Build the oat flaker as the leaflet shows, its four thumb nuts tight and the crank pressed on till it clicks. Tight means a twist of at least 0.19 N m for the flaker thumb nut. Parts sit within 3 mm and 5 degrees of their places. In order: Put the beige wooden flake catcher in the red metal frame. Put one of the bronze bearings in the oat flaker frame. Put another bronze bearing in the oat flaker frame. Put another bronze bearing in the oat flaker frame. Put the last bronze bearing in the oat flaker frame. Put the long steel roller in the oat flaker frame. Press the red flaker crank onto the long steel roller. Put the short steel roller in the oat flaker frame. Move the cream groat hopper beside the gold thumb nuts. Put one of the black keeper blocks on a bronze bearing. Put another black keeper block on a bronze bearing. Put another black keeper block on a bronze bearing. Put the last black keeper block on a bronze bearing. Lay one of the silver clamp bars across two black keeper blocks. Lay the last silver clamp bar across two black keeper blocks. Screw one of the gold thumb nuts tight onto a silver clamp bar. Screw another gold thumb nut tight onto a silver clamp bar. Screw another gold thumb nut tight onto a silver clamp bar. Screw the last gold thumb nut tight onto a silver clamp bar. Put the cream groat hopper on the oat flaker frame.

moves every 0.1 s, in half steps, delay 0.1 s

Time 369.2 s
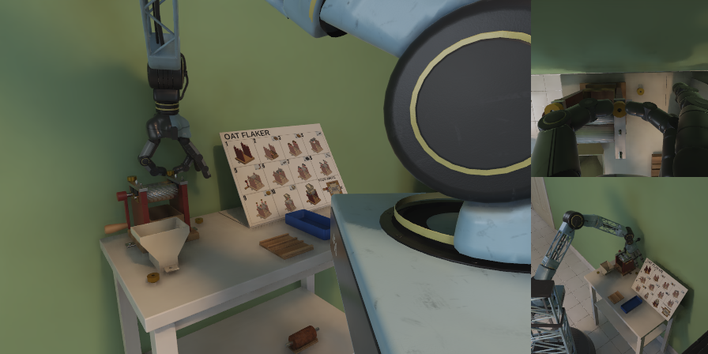C512 R431544490487597519583500555016t500478657i530595676m500518659r470599675e472418382

R500500500t500516491r500499500
hold
Rt500514492m500476486
R500500500500498500500t500507497m500488495
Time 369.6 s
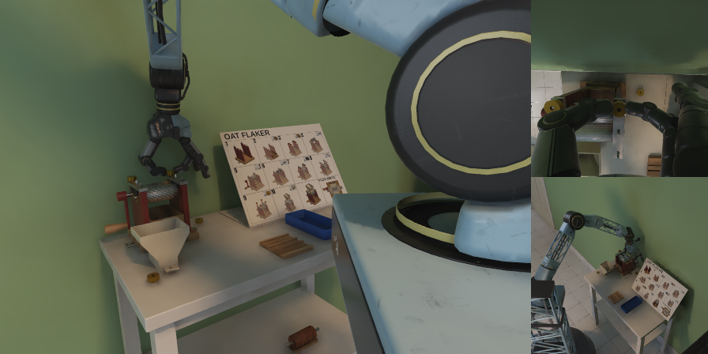C512 R431544490488597519583500555016t500478657i530595676m500518659r470598675e472418382

R500500500500494500500t500499500m500499500r500501500
R500500500500492500500m500499500
R500500500500492500500m500500499
R500500500497482499500t500500499m500500499
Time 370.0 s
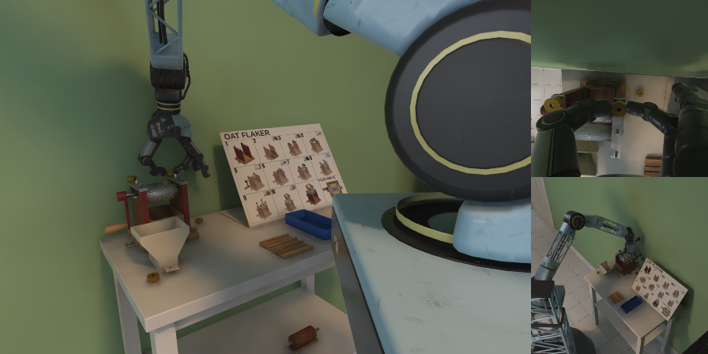C512 R431544490486597518579500561020t500477658i530595676m500520660r470599675e473417383

R500500500496470498500t500499499m500501499
R500498500496472498500t500495500i500505497m500505500r500505497
R499498498497480499500t500500501i500529481m500501500r500525483
R500498500499486498500t500509497i500525484m500488495r500521486
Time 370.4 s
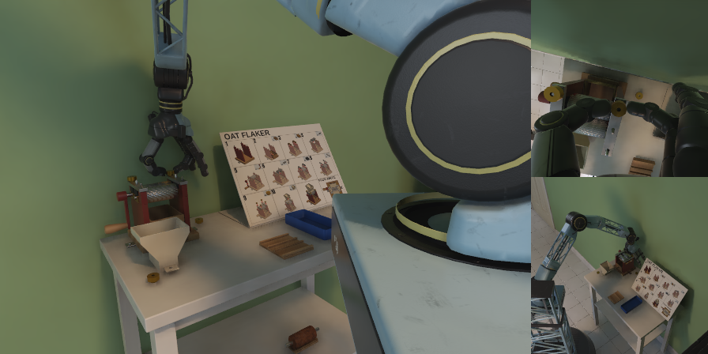C512 R431544490485598513567500574025t500474658i530610668m500522660r470612667e477417387

R500500500500490500500t500516493i500512493m500477488r500509494
R499500498500494500500t500518491i500493505m500473485r500496503
Ri500492506m500475486r500492506
Rt500516492i500492505r500492506
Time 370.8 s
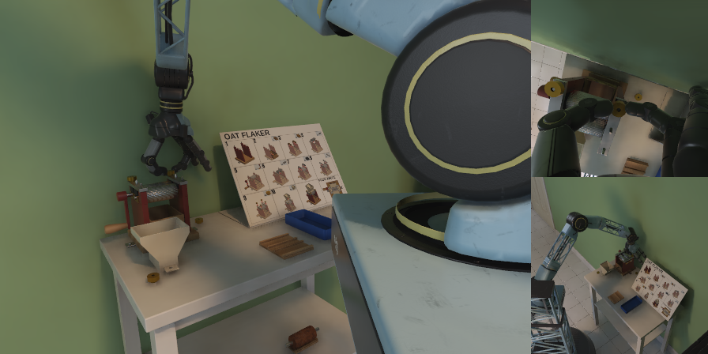C512 R431544490485598513564500577016t500479657i530611668m500518658r470613667e477417388

Ri500492505r500492505
Ri500492505
R502500499500502500500i500492505m500475485r500496502
R502500499500506500500i500492504r500495503
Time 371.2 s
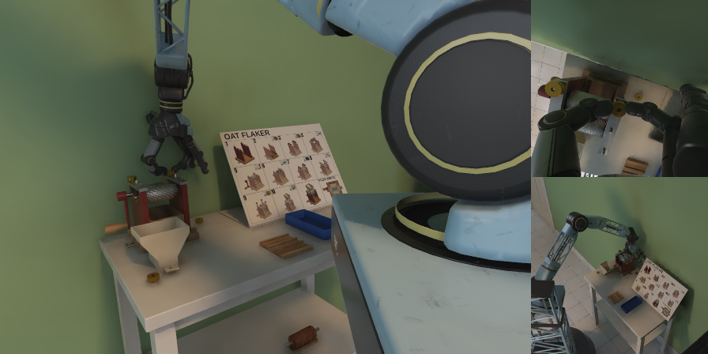C512 R431544490485598513565500576016t500479657i530602673m500519659r470605671e477417388

R502500499500524500500r500494503
R502500499500544500500
R500500500498556501500i500496502r500496502
R501502502497558499500r500496502
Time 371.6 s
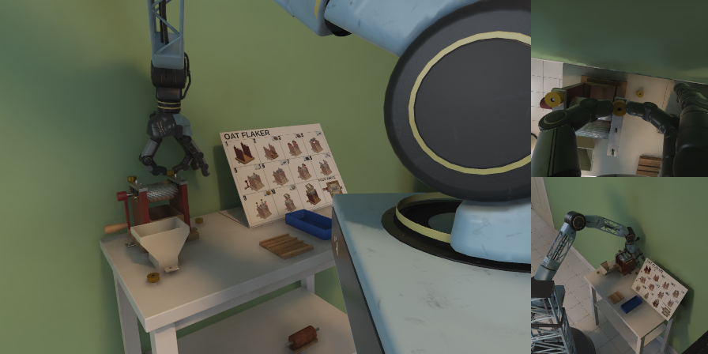C512 R431544490489598518586500551016t500480657i530596676m500519659r470599675e472418383

R501502502497560499500
R501502502499560498500
R500502500499558498500
R500502500499558498500
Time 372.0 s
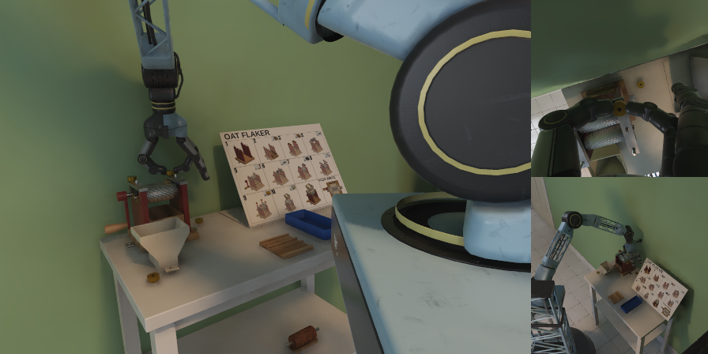C512 R431544490498598521600501509016t500480657i530594677m500519659r470597676e463423377

R500502500499558498500
R500502500499556498500
R500502500500540500500
hold
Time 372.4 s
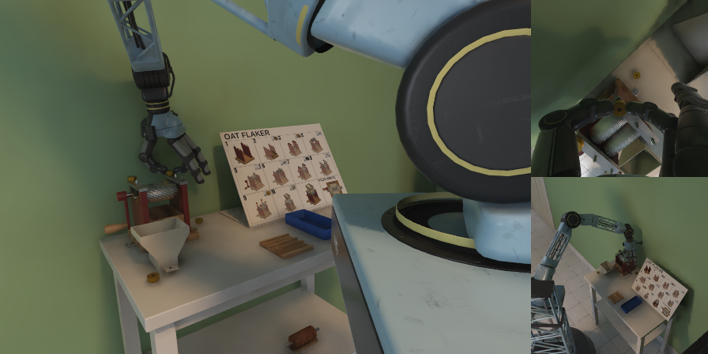C512 R432544490504598520597501475016t500480657i530594677m500519659r470597676e455429373

hold
hold
hold
R500502500499498498500t500510495m500482491r500499500
R499502498499496498500t500502499m500495498r500499500
